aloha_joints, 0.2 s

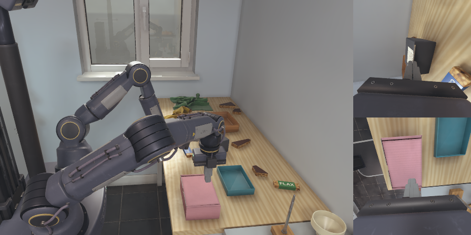R joints -2 52 33 74 -47 74 -42, 554 -51 137, 3 0 -100, 100 -6 3, 0. L joints -1 51 -19 108 9 -55 -98, 633 327 84, 91 28 -29, -28 -9 -96, 0. Torso joints 533. Base. Camera 287 -776 736, 18 89 -42, 98 -18 3
[-0.022, 0.894, -0.335, 1.881, 0.164, -0.964, -1.709, 0.00, -0.036, 0.912, 0.574, 1.294, -0.814, 1.283, -0.734, 0.00, 0.533, 0.000, 0.000, 0.000]

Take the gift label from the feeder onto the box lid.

[-0.031, 0.875, -0.338, 1.887, 0.169, -0.950, -1.714, 0.00, -0.045, 0.923, 0.572, 1.280, -0.815, 1.287, -0.732, 0.00, 0.533, 0.000, 0.000, 0.000]
